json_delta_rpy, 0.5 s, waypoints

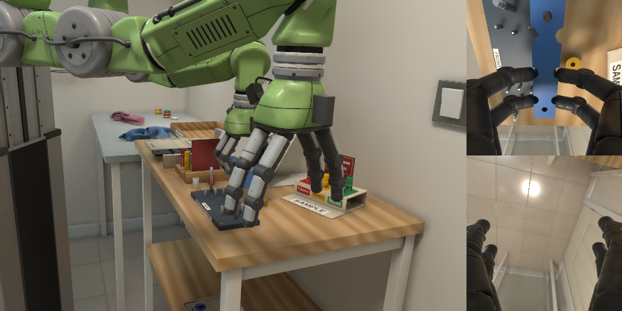R 536 -345 169, 0 0 -100, 73 69 0, 126, tips 18 -74 147, 18 74 147, -18 74 147, -18 -74 147. L 445 9 82, 0 0 -100, 86 51 0, 21, tips 18 19 130, 18 -17 130, -18 -17 130, -18 19 130. Base. Camera 523 -805 346, -12 96 -26, 99 14 4

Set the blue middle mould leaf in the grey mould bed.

{"right": {"position": {"x": -0.2, "y": 0.1, "z": 0.5}, "index": {"index_x": 0.0, "index_y": -0.1, "index_z": 0.0}, "middle": {"middle_x": 0.0, "middle_y": -0.1, "middle_z": 0.0}}, "left": {"position": {"x": -15.3, "y": -25.2, "z": -5.0}, "rotation": {"roll": 0.7, "pitch": 0.4, "yaw": -0.4}, "grip": 0.04, "thumb": {"thumb_x": 0.0, "thumb_y": -8.0, "thumb_z": -4.1}, "index": {"index_x": 0.0, "index_y": 14.0, "index_z": -7.1}, "middle": {"middle_x": 0.0, "middle_y": 13.0, "middle_z": -6.1}, "ring": {"ring_x": 0.0, "ring_y": -13.0, "ring_z": -6.1}}, "base": {"forward": 0.1, "left": 0.0, "turn_left": 0.0}}
